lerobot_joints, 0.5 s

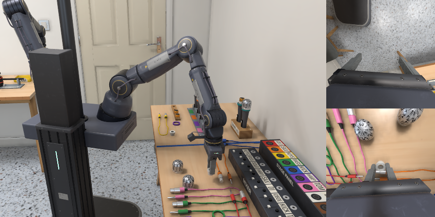R joints 88 40 -35 89 45 45 -71, -106 -632 59, 0 0 -100, 94 33 0, 29. L joints 24 3 -5 105 -19 63 -22, 336 426 288, 0 0 -100, 0 100 0, 110. Torso joints 536. Base. Camera -1110 -692 734, 89 23 -38, 25 -97 0
{"right_j1.pos": 87.8, "right_j2.pos": 40.3, "right_j3.pos": -35.5, "right_j4.pos": 89.3, "right_j5.pos": 44.6, "right_j6.pos": 44.5, "right_j7.pos": -71.2, "right_grip.pos": 26, "left_j1.pos": 24.2, "left_j2.pos": 3.2, "left_j3.pos": -4.9, "left_j4.pos": 104.8, "left_j5.pos": -19.3, "left_j6.pos": 63.4, "left_j7.pos": -21.7, "left_grip.pos": 100, "t1.pos": 535.7, "forward.pos": 0.0, "left.pos": 0.0, "turn_left.pos": 0.0}

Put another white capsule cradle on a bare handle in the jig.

{"right_j1.pos": 64.7, "right_j2.pos": 29.1, "right_j3.pos": -43.2, "right_j4.pos": 101.8, "right_j5.pos": 36.4, "right_j6.pos": 41.0, "right_j7.pos": -54.6, "right_grip.pos": 16, "left_j1.pos": 24.2, "left_j2.pos": 3.2, "left_j3.pos": -4.9, "left_j4.pos": 104.7, "left_j5.pos": -19.2, "left_j6.pos": 63.4, "left_j7.pos": -21.7, "left_grip.pos": 100, "t1.pos": 535.5, "forward.pos": 0.2, "left.pos": 0.1, "turn_left.pos": 0.0}
